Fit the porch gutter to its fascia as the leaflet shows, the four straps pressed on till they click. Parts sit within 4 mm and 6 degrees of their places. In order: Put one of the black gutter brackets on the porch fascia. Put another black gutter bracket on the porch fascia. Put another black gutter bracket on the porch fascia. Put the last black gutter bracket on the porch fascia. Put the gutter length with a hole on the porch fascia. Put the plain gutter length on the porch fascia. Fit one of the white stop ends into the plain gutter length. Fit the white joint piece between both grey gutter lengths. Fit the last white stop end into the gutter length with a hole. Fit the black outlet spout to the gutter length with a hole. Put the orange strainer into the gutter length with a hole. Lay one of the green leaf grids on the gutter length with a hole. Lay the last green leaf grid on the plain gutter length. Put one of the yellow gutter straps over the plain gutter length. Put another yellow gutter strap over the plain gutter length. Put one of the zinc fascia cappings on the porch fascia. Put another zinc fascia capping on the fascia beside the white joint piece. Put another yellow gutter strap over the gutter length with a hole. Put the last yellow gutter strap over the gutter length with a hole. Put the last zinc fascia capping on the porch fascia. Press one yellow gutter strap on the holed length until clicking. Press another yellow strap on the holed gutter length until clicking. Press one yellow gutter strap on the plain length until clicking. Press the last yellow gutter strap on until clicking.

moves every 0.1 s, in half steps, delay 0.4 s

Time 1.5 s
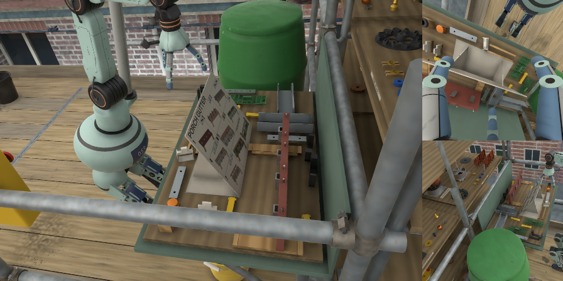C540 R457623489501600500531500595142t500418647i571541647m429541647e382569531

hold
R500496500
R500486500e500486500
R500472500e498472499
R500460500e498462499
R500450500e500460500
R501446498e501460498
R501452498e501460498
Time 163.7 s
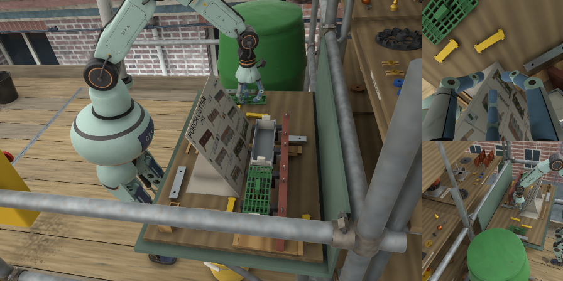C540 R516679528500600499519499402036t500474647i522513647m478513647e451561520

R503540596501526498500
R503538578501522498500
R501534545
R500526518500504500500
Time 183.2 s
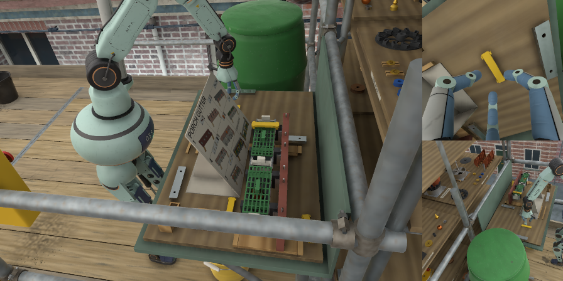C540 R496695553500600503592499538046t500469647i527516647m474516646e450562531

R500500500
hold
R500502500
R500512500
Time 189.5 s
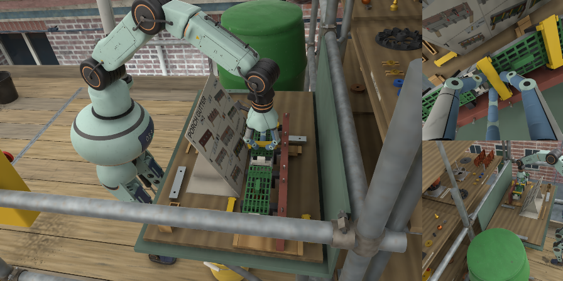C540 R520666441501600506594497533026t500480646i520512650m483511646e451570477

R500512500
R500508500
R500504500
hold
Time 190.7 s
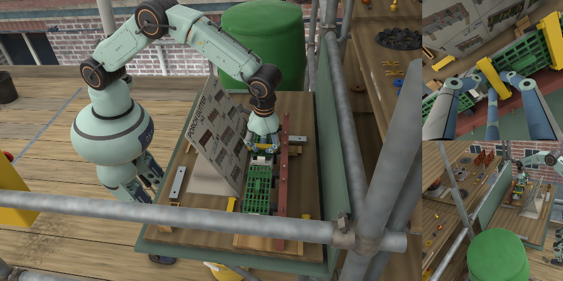C540 R520669441499600509595498530028t500479647i521512650m482511646e452573475

R490448534497526503500i515508497m484508500
R480446559499544504500
R473456579499560504500t500497500i502501499
R471460588498568506500
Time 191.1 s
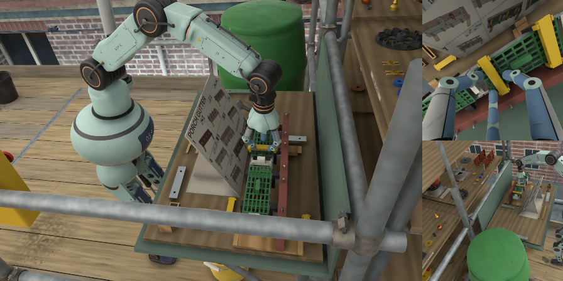C540 R520664443499600509596499526055t500464647i532519648m471518647e451570477

R476466587498568506500m499500500
R489474582498570506500
R505484575498570506500
R526498569499570504500
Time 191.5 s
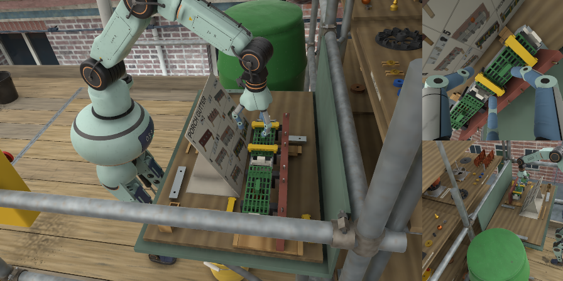C540 R515654458500600507599501486074t500455647i539523646m462522647e443558487

R544512563497568503500
R566526555497570503500
R584536549497570503500
R595544546497570503500
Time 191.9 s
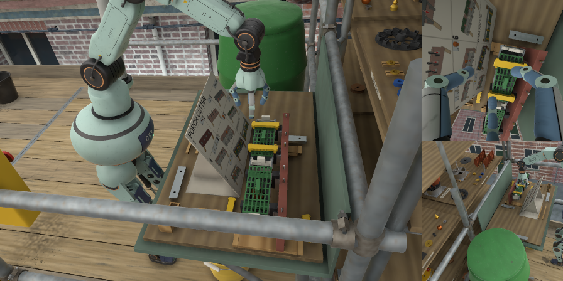C540 R516651475500600506579504438074t500455647i539523646m461522647e441553495

R599548544499568502500
R593554542498566499500
R588562538498562499500
R572574529498550499500
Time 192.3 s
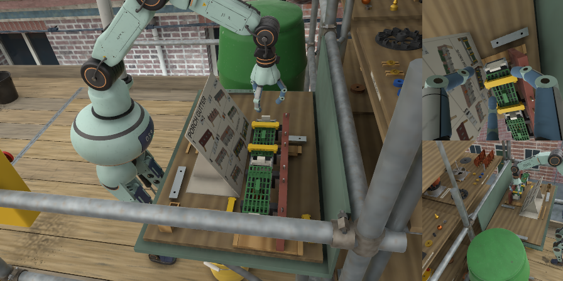C540 R532658486499600504537504407074t500455647i539523646m461522647e454564498

R554586519498538499500
R530590507498524499500
R514590499498512499500
R504588495
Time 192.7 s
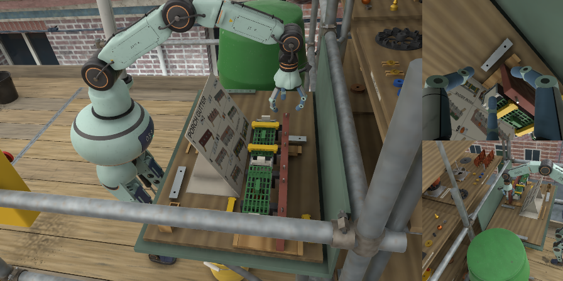C540 R551671494500600503493503400074t500455647i539523646m461522647e468585501

R500580494
R497560495501500498500
R498538496
R500518497
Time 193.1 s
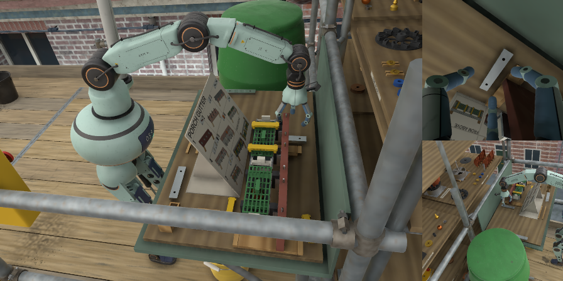C540 R555690495500600502482502402074t500455647i539523646m461522647e474599502

hold
hold
hold
Rt500505501i507504500m493504500
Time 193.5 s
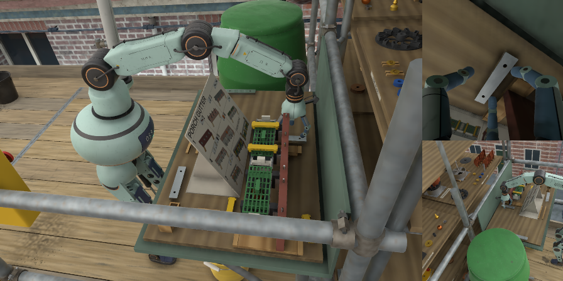C540 R555700494500600503482503402074t500455647i539523646m461522647e475604501

hold
Rt500505501i507504500m493504500
Rt500506501i507504500m493504500
Rt500506501i507504500m493504500
Rt500507500i507504499m493504499
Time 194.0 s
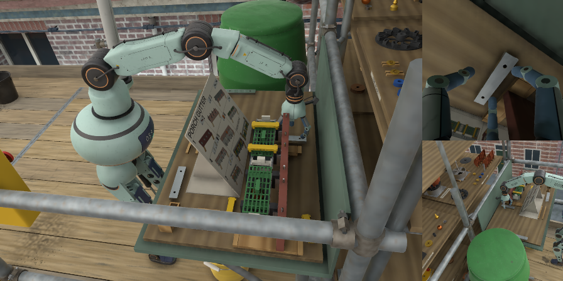C540 R555700494501600503482503402079t500458648i544525647m457525647e475604501

Rt500508499i506503499m494504499
Rt500508499i505503500m495503500
Rt500507499
Rt500507499m497501500
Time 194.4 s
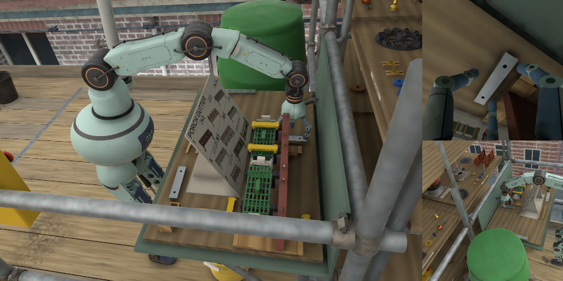C540 R555700494501600503482503402086t500465649i551530647m449529647e475604501

Rt500507499i502501500m497501500
Ri502501500m497502500
Ri502501500
Ri502501500m498502500
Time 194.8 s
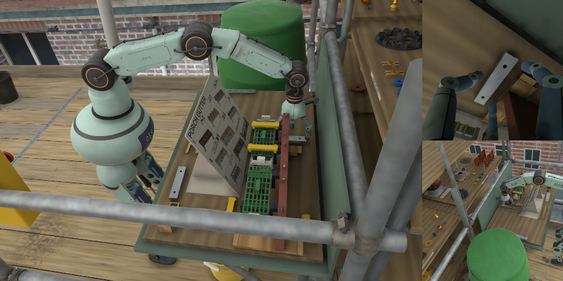C540 R555700494501600503482503402088t500474647i556533646m444532646e475604501

Ri502501500m498501500
Ri502501500m498501500
Ri502501500m498501500
Ri502501500
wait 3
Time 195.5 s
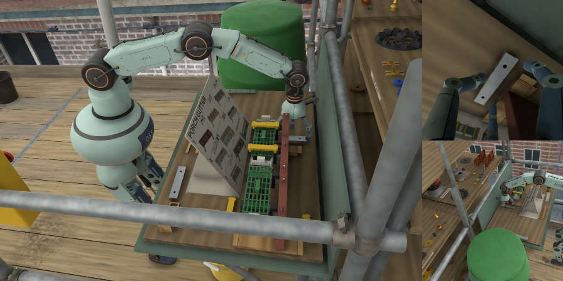C540 R555700494501600503482503402092t500479646i561535647m439535647e475604501

hold
R500512500
R498524499499502502500
R498530499
R500530500
R500518500
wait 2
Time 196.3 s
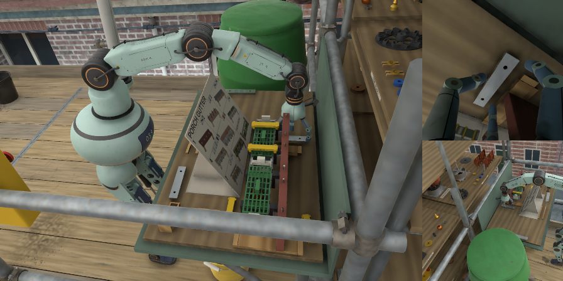C540 R555703494500600502481502402092t500479646i561535647m439535647e476607501

Rt500504501i495497500m505497500
Rt500505501
Rt500505500
Rt500508499i496498500m504498500
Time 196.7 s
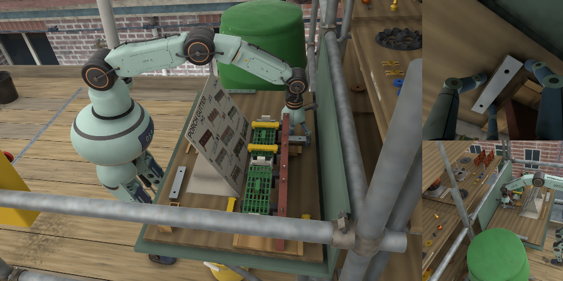C540 R555706494500600502481502402092t500479646i561535647m439535647e476608501

Rt500508498m503498500
Rt500508498
Rt500509497i498498500m502498500
Ri497497500m503497500
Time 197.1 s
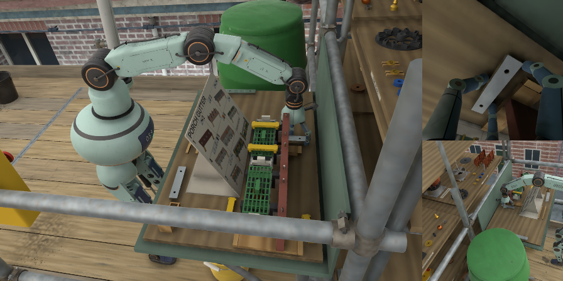C540 R555706494500600502481502402081t500484647i556532647m444533647e476608501

Rt500508498i496495501m504495501
Rt500509497i495492501m505493501
Ri495490501m505492501
Ri495489501m505490501
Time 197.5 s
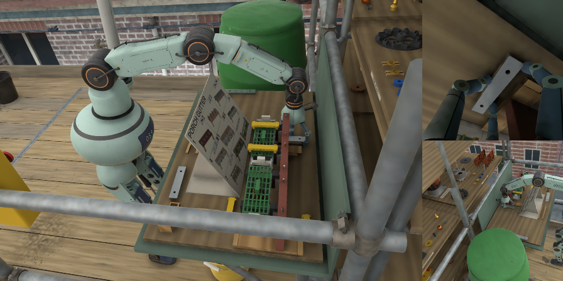C540 R555706494500600502481502402075t500491646i554533646m446533646e476608501

R500500500
R500490500
R500474500
R500448503
R498422506
R495400509
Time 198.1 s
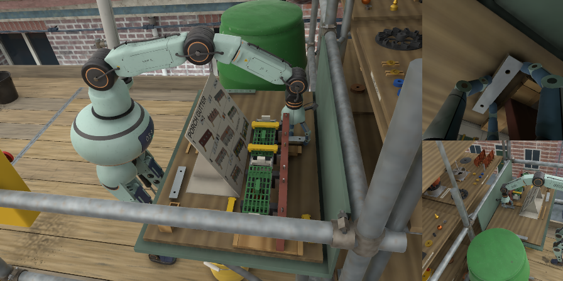C540 R555706494500600502481502402073t500490648i554531647m447532647e476608501

R492390509502496501500
R485388506502488501500
R474388499499476502500
R458392491499460502500
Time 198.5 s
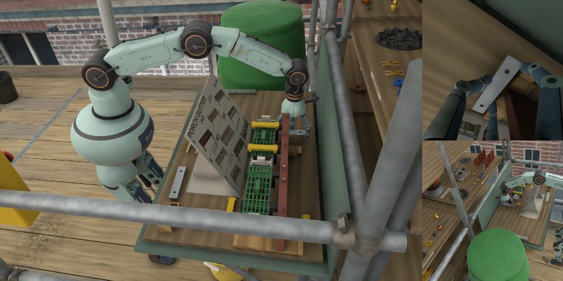C540 R554693495500600502481502402073t500490648i554531647m447531647e473597502

R446400483502446501500
R441408477502440501500
R442414475502434501500
R456434468500432503500
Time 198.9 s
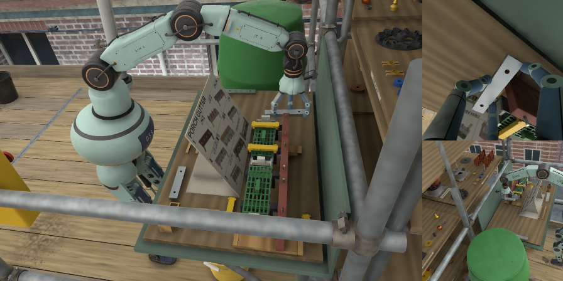C540 R550668495500600502494502400073t500490648i554531647m447531647e466580502

R472456458500432503500
R496484449502432501500
R513506441502432501500
R526528438500434503500
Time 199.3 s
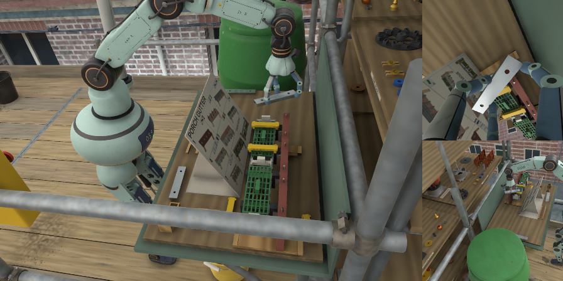C540 R538649490499600502540502408073t500490648i554530647m447531647e455565501

R536540439502434501500
R540548450502440501500
R538552461502450501500
R531542479500466500500
